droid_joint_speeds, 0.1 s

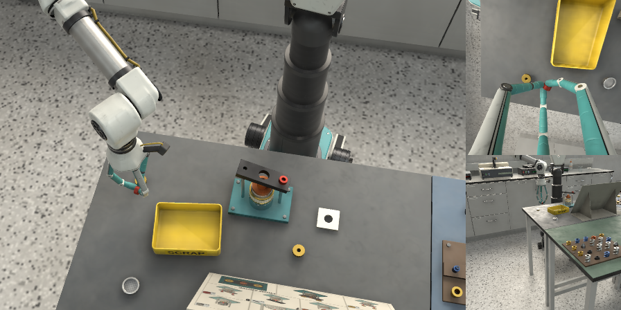R joints 79 60 -110 117 70 -66 70, 469 -283 869, 0 1 -100, 99 -13 0, 4, tips 0 -5 199, 9 6 199, -8 4 199. Torso joints 477. Base. Camera 941 133 2065, -46 -17 -87, -33 94 -1

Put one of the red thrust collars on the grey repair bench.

[-0.24, -0.20, -0.03, -0.40, -0.07, 0.23, -0.29, 1.00, 0.000, 0.000, 0.000, 0.000, 0.000, 0.000, 0.000, 0.000, 0.000, 0.000, 0.000, 0.000, 0.00]
